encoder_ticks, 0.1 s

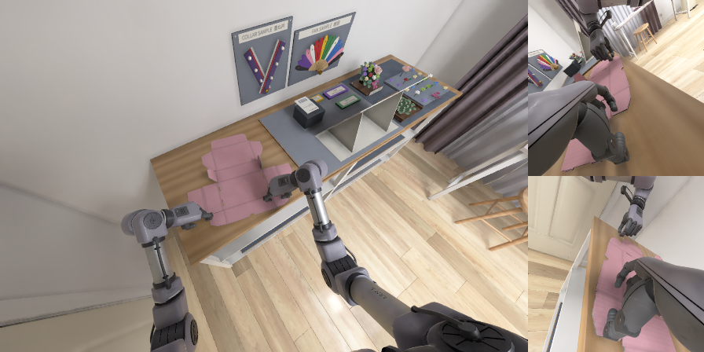R joints 15 3 104 46 -103 -61, 474 -158 794, 2 10 -99, 21 97 10, 23, tips 15 20 108, 23 73 109, 5 43 74, -11 40 66, -27 38 60. L joints 15 3 104 46 -103 -61, 475 157 795, 2 -11 -99, -21 97 -11, 23, tips 16 -20 108, 23 -73 110, 5 -43 74, -11 -40 66, -27 -37 60. Torso joints 554. Base. Camera 223 -21 1490, 47 -15 -87, -32 -95 0
2215,2078,3233,2571,878,1352,23,15,20,108,23,73,109,5,43,74,-11,40,66,-27,38,60,2215,2079,3233,2576,880,1353,23,16,-20,108,23,-73,110,5,-43,74,-11,-40,66,-27,-37,60,554,0,0,2048

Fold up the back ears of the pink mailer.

2274,2074,3171,2568,887,1352,23,15,20,108,23,73,109,5,43,74,-11,40,67,-27,37,60,2274,2052,3172,2547,887,1353,23,16,-20,109,23,-74,109,5,-43,74,-11,-39,66,-27,-37,59,554,0,0,2048
